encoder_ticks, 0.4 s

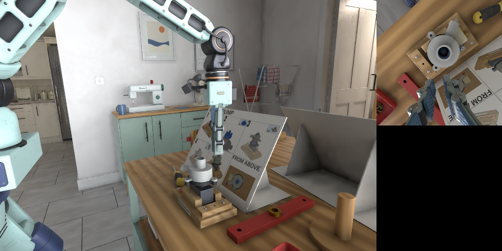R joints 31 44 24 79 -19 61 16, 589 -163 194, -1 0 -100, 35 94 0, 17. Torso joints 369. Base. Camera 287 -657 374, 39 90 -20, 91 -40 -4
2402,2553,2317,2948,1837,2740,2230,17,369,0,0,2048

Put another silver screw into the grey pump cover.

2365,2595,2202,2924,1908,2690,2560,17,369,0,0,2048
